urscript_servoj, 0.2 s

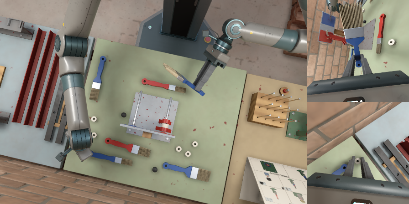R joints 41 21 -38 66 18 -84 68, 749 -330 19, 27 -26 -93, -71 -71 0, 23. L joints 13 46 -87 139 -48 -73 13, 383 113 124, 86 -29 -42, -50 -27 -83, 22. Torso joints 845. Base. Camera 594 -15 1166, -10 -3 -99, -22 98 -1
servoj([0.7200, 0.3651, -0.6621, 1.1594, 0.3087, -1.4640, 1.1891]) # right
rq_move(210) # right
servoj([0.2247, 0.8035, -1.5198, 2.4207, -0.8369, -1.2785, 0.2235]) # left
rq_move(211) # left
set_torso([0.845])
set_base([0.000, 0.000, 0.0000])

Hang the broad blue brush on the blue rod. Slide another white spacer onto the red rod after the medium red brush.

servoj([0.7200, 0.3647, -0.6623, 1.1576, 0.3085, -1.4624, 1.1890]) # right
rq_move(255) # right
servoj([0.2001, 0.5576, -1.5831, 2.3122, -1.1162, -1.5366, -0.1970]) # left
rq_move(255) # left
set_base([0.000, 0.000, 0.0002])
